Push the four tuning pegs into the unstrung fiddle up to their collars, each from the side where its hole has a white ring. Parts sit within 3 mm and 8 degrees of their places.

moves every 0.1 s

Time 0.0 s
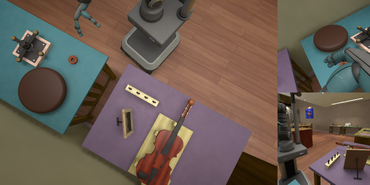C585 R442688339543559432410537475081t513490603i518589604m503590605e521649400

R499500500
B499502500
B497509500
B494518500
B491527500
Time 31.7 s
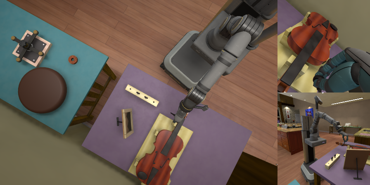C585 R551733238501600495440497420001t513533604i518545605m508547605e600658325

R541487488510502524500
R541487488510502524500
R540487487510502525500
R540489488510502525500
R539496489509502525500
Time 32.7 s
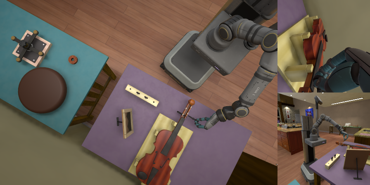C585 R577737233440579514446473420001t513533604i518545605m508547605e634663315

R522540503499498522500
R515534505499498517500
R506523505499499511500
R500514505500500506500
hold
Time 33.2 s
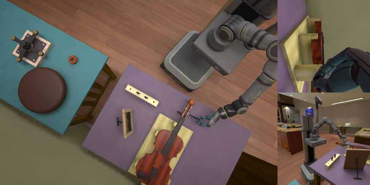C585 R582747234426566512454463420001t513533604i518545605m508547605e646674309

hold
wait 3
R499500500
R498500501500499500500
R495501503499498499500
R493500504
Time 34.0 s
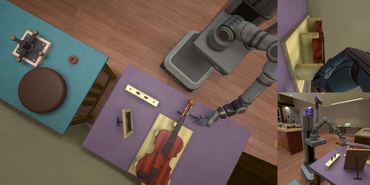C585 R581748235425566512454463419001t513533604i518545605m508547605e647675309

R493500504
R494500503
R493500504
R492500504
R491499505
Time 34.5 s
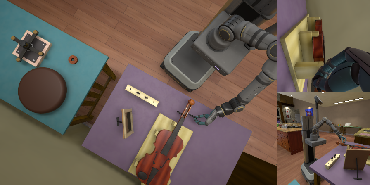C585 R579748236426566511455463419001t513533604i518545605m508547605e646674310

R492499504503500498500
R493499503509500495500
R493500502515501492500
R493499501518501490500
R493499500520501489500
